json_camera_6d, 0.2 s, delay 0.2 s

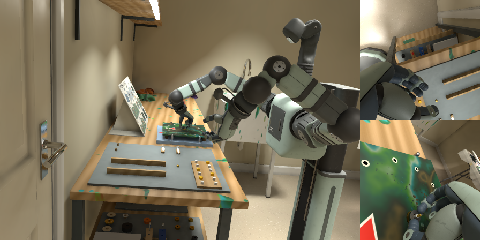R 28 49 1674, -10 96 25, 80 -7 60, 7, tips 15 25 90, 15 51 91, 5 38 53, -8 36 47. L 79 22 905, -62 -1 78, -6 -100 -6, 25, tips 12 -21 105, 18 -58 106, 4 -58 106, -10 -58 102. Base. Camera 500, 9 -97 -24
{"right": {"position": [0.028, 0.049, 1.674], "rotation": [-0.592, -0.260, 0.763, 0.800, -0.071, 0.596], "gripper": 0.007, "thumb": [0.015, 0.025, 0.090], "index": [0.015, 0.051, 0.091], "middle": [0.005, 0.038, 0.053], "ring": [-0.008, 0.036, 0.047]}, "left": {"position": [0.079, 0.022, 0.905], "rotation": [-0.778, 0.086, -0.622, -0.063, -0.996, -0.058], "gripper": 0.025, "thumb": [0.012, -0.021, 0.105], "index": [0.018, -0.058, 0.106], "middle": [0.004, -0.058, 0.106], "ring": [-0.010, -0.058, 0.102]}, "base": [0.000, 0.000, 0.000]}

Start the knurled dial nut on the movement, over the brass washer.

{"right": {"position": [0.027, 0.049, 1.671], "rotation": [-0.183, -0.258, 0.949, 0.978, 0.052, 0.203], "gripper": 0.000, "thumb": [0.016, 0.032, 0.087], "index": [0.017, 0.043, 0.088], "middle": [0.005, 0.038, 0.053], "ring": [-0.008, 0.036, 0.047]}, "left": {"position": [0.079, 0.022, 0.905], "rotation": [-0.778, 0.086, -0.622, -0.063, -0.996, -0.058], "gripper": 0.025, "thumb": [0.012, -0.020, 0.105], "index": [0.018, -0.058, 0.106], "middle": [0.004, -0.058, 0.106], "ring": [-0.010, -0.058, 0.102]}, "base": [0.000, 0.000, 0.000]}
